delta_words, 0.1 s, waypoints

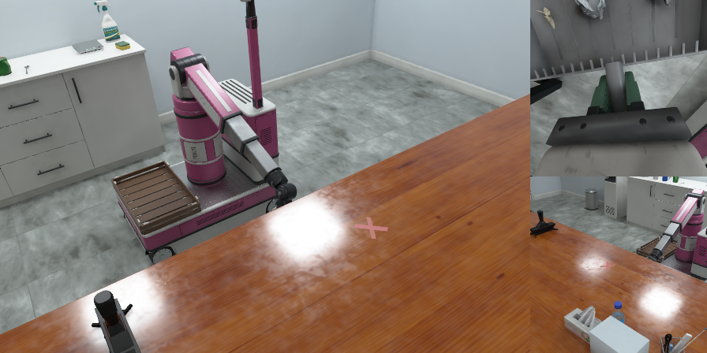R -11 1293 1421, -17 92 -35, -91 0 42, 22. Camera 1703, -4 57 82, 100 6 0

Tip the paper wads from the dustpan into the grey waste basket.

R left 20 up 63 near 44 tipaway 22 tipright 10 close 22
